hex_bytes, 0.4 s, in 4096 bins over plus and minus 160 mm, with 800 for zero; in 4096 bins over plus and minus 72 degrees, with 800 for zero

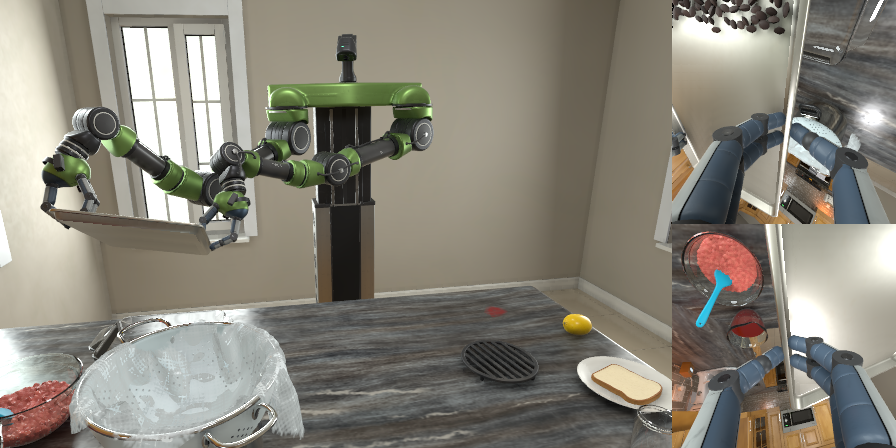R -546 221 849, 27 81 -53, 95 -12 30, 3, tips 0 -8 144, 12 13 146, -12 13 146. L -319 322 1008, -40 67 -62, 87 49 -2, 3, tips 0 14 144, 12 -7 146, -12 -7 146. Camera 633, 0 27 96, 100 2 0

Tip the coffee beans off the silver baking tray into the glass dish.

9117C8980800800800FFF8008008008008008008008008009038F093E800800800FF0800800800800800800800800800
